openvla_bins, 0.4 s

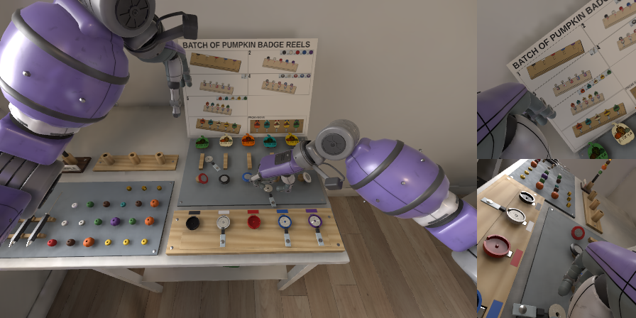R 86 82 531, 0 64 77, -98 -15 13, 16, tips 17 25 106, 17 69 107, 6 43 74, -10 40 66. L -126 -141 433, 0 65 76, 0 76 -65, 96, tips 15 12 123, 21 -106 124, 4 -106 125, -13 -107 122. Base. Head 0 50. Camera 477, 0 -64 -77

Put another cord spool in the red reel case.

130 136 122 129 98 92 44 128 128 128 128 128 128 128 128 128 128 128 128 128 128 128 128 128 128 255 128 128 128 128 128 128 128 128 128 128 128 128 128 128 128 128 128
